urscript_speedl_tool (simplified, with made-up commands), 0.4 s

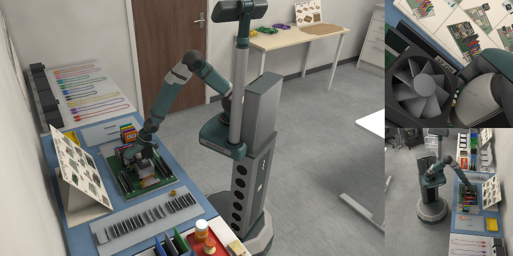R -295 1009 1129, 0 100 0, -91 0 -41, 6, tips 15 31 124, 16 62 125, 7 43 74. Base. Camera 1064, 0 57 82, 100 1 0

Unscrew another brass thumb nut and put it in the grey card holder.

speedl(in_tool([-0.063, 0.019, 0.003, 0.01, 0.00, 0.12]), a=5)
rq_move(240)
set_thumb([-0.002, 0.002, 0.001])
set_index([0.000, 0.006, 0.001])
set_middle([0.000, 0.000, 0.000])
set_base([-0.001, 0.000, 0.002])
